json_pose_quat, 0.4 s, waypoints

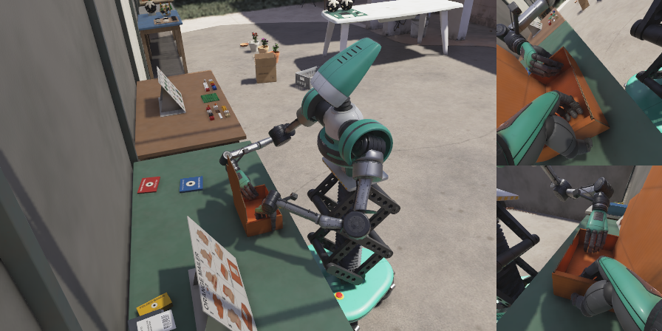R 413 -128 39, -50 14 -86, 6 99 12, 9, tips 15 34 123, 19 58 127, 4 59 124, -12 60 121, -26 63 109. L 405 91 19, -2 6 -100, -8 100 6, 47, tips 16 -15 124, 21 -77 126, 4 -77 125, -13 -78 121, -28 -80 109. Base. Camera 721 1332 1122, -16 -83 -53, -97 24 -8
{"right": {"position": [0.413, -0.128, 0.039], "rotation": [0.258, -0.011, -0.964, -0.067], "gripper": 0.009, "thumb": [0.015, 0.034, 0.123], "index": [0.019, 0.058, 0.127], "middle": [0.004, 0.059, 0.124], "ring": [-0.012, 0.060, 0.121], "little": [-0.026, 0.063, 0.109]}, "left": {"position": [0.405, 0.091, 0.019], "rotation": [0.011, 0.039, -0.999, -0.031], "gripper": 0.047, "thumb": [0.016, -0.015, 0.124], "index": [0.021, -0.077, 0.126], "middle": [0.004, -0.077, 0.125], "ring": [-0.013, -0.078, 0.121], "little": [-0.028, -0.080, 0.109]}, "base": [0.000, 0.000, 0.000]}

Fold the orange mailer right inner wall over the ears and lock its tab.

{"right": {"position": [0.415, -0.128, 0.039], "rotation": [0.268, -0.015, -0.961, -0.072], "gripper": 0.046, "thumb": [0.015, 0.016, 0.124], "index": [0.019, 0.078, 0.126], "middle": [0.004, 0.077, 0.125], "ring": [-0.012, 0.076, 0.122], "little": [-0.027, 0.079, 0.109]}, "left": {"position": [0.407, 0.092, 0.017], "rotation": [0.032, 0.041, -0.998, -0.031], "gripper": 0.032, "thumb": [0.016, -0.018, 0.124], "index": [0.021, -0.078, 0.125], "middle": [0.005, -0.073, 0.127]}}
